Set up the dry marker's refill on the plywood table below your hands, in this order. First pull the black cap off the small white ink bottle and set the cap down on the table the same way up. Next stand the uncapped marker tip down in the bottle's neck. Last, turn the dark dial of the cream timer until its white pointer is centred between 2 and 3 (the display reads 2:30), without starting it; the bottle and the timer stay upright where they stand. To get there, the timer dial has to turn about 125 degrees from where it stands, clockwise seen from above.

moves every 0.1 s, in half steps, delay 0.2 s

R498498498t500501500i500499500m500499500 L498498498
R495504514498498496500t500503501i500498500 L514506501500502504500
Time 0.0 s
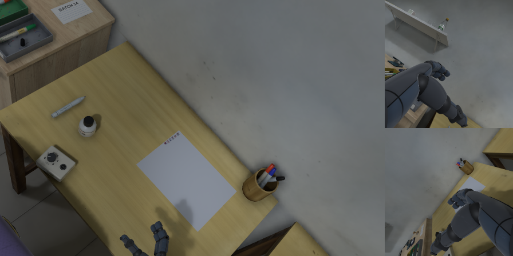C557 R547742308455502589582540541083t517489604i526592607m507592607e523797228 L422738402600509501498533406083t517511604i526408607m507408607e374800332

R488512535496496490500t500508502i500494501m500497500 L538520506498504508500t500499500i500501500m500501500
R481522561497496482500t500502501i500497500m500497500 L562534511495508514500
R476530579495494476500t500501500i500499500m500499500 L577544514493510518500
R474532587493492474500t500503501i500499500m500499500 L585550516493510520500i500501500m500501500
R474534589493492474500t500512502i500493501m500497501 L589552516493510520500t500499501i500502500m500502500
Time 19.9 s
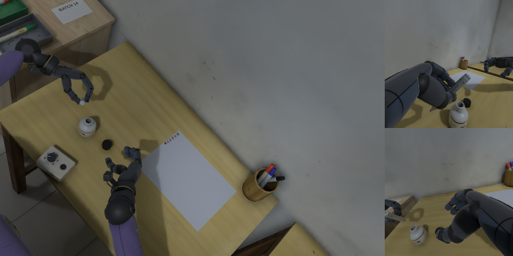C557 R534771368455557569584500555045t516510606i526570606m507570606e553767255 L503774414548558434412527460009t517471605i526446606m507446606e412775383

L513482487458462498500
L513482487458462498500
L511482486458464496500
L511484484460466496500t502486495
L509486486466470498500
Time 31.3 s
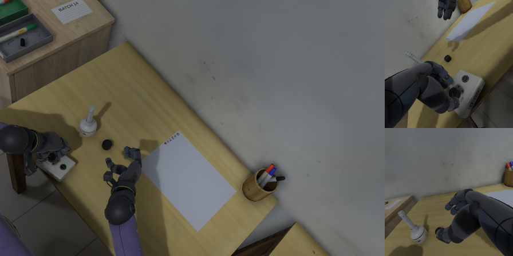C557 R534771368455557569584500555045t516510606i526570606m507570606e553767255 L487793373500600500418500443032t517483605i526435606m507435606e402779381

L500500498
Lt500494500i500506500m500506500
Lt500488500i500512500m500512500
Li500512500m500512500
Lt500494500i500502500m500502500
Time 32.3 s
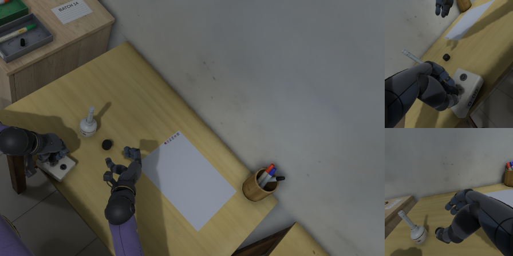C557 R534771368455557569584500555045t516510606i526570606m507570606e553767255 L487795373500600500418500443019t517477605i526442606m507442606e401780381

hold
hold
L500498498500514500500
L500500498500528500500
L498502500500542500500
L498502498500552500500
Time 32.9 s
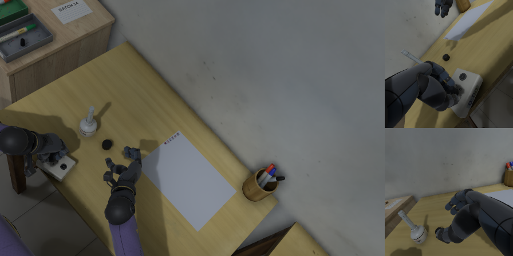C557 R534771368455557569584500555045t516510606i526570606m507570606e553767255 L487795373500600500416500446018t518477605i526443606m507443606e400779381

L498502498500560500500
L498502498500564500500
L498502500500566500500
L498502498500566500500
L498502498500566502500t498489497i500508498
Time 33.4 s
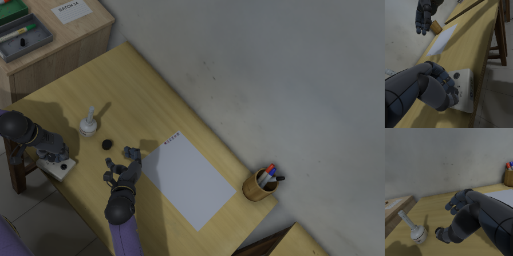C557 R534771368455557569584500555045t516510606i526570606m507570606e553767255 L487795373500600501400500492018t518477605i526443606m507443606e394773386

L498502498500566502500
L498502498498568500500
L498502498498568500500
L498502498500568502500
L498502498502566502500
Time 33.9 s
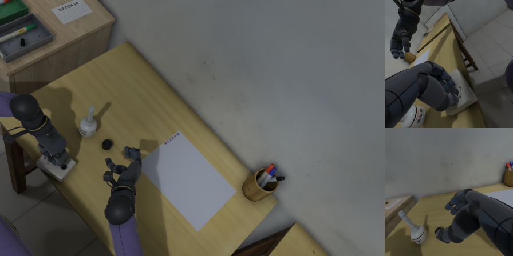C557 R534771368455557569584500555045t516510606i526570606m507570606e553767255 L487795373500600500413500550018t518477605i526443606m507443606e397768390

L498502498500562500500
L498502498500556500500
L498502498500544502500
L500502498500532502500
L498502498502524502500
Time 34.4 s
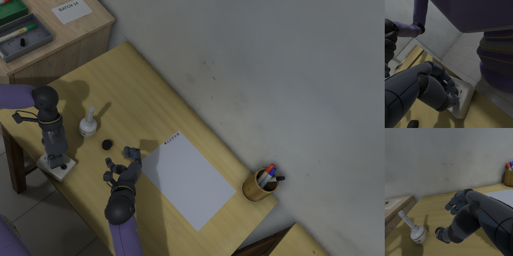C557 R534771368455557569584500555045t516510606i526570606m507570606e553767255 L487795373501600500455500589018t517477605i526443606m507443606e408765391

L498502498502518502500
L498502498500514502500
L498502498500508500500
L498502498500504500500
hold
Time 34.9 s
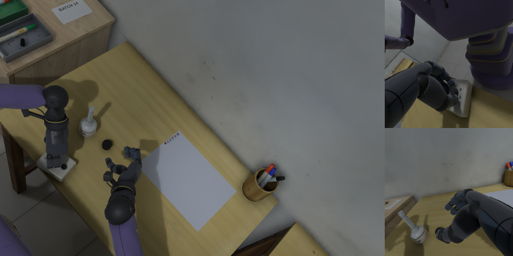C557 R534771368455557569584500555045t516510606i526570606m507570606e553767255 L487795373500600500475500597018t517477605i526444606m507443606e414764391

hold
L498502498502512502500
L498502498502524502500
L498502498500526502500
L498502498500524500500t497488497
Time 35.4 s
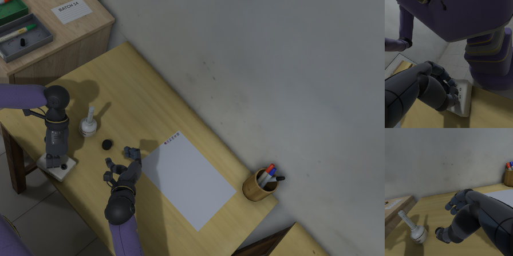C557 R534771368455557569584500555045t516510606i526570606m507570606e553767255 L487795373500600500479500598018t517477605i526443606m507443606e415764391

L498502498502520500500
L498502498502516502500
L498502498500512502500
L498502498500508500500t499491498i500506498m500503499
Lt500497500i500502500m500501500
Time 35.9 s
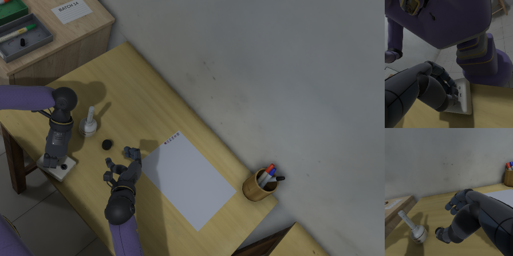C557 R534771368455557569584500555045t516510606i526570606m507570606e553767255 L487795373500600500499500600018t517477605i526443606m507443606e420763390

L498502498502502502500t500501500i500499500m500499500
Lt500503500i500497500m500497500
Lt500505500i500495500m500495500
Lt500506500i500494500m500493500
Lt500504500
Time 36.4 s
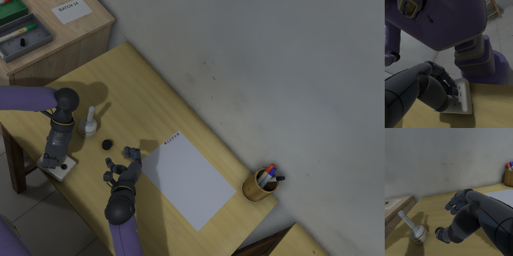C557 R534771368455557569584500555045t516510606i526570606m507570606e553767255 L487796373500600500503500600022t517480606i526442607m507442607e421762390

Lm500497500
Li500499500
hold
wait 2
L498472498t500502500i500497500m500497500
L498446498t500506500i500494500m500494500
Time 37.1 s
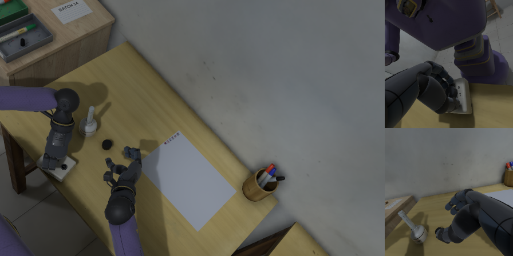C557 R534771368455557569584500555045t516510606i526570606m507570606e553767255 L487796373500600500503500600034t516485605i526435607m507435607e421763390

L500428498t500508500i500492500m500492500e507456518
L500422498t500505500i500496500m500496500e507446522
L498430500t500508500i500493500m500493500e505448518
L496444498t501505500i500495500m500495500e503458514
L498456498t501507500i500493500m500493500e506470508
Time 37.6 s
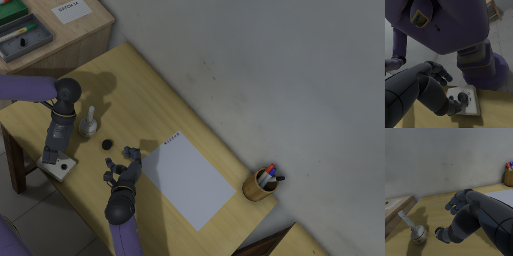C557 R534771368455557569584500555045t516510606i526570606m507570606e553767255 L487781373500600500503500600048t516492606i526428607m507428607e422755393

L498468498e508482504
L500476498t500504500i500496500m500496500
L500482498
hold
L498496498
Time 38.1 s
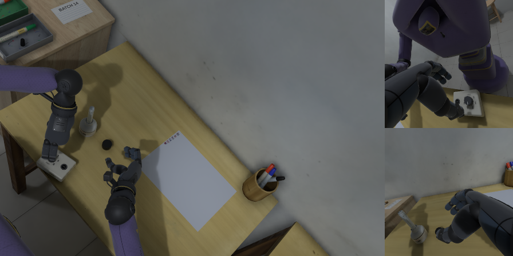C557 R534771368455557569584500555045t516510606i526570606m507570606e553767255 L487772373500600500503500600064t517500606i526420607m507420607e422747396

hold
hold
L498524498t500495500i500505500m500505500
L500550498t500489500i500511500m500511500
L500566498t500496500i500502500m500501500
L500566498t500497500i500503500m500503500
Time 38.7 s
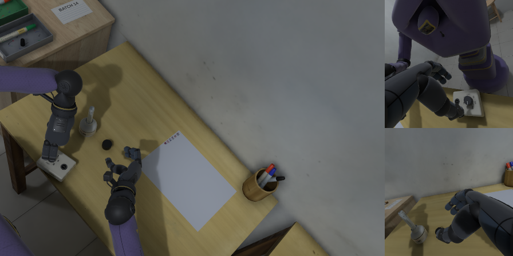C557 R534771368455557569584500555045t516510606i526570606m507570606e553767255 L487775373500600500503500600060t517498606i526422607m507422607e422748396

L498558496t500496500i500505500m500505500
L498546498t500496500i500505500m500505500
L500536498t500496500i500505500m500505500
L500528498t500496500i500505500m500505500
L498520498t500496500i500505500m500505500
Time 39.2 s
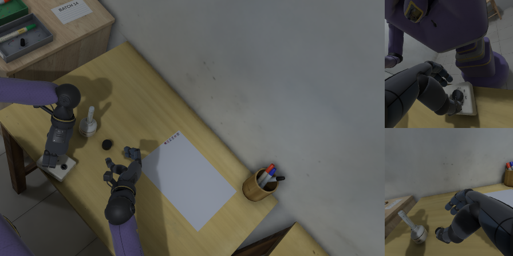C557 R534771368455557569584500555045t516510606i526570606m507570606e553767255 L488790373500600500503500600045t517491606i526430607m507430607e420755393

L498514498t500496500
Lt500499500
Lt500494499i500505499m500503499
Lt500499500i500502500m500502500
Lt500495499i500505499m500503499
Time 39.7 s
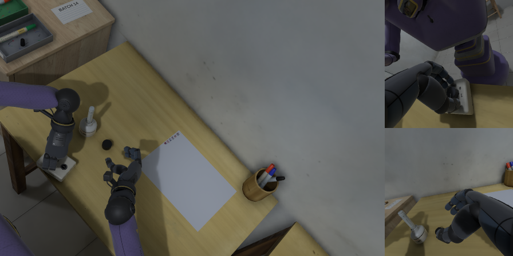C557 R534771368455557569584500555045t516510606i526570606m507570606e553767255 L488795373500600500503500600034t517485606i526436607m507436607e420758392

Lt500491500i500510500m500510500
Lt500489500i500512500m500512500
Lt500498500i500505500m500505500
Lt500497499i500501499m500499499
Lt501491497i500503497m500500498
Lt501488497i500505497m500501498
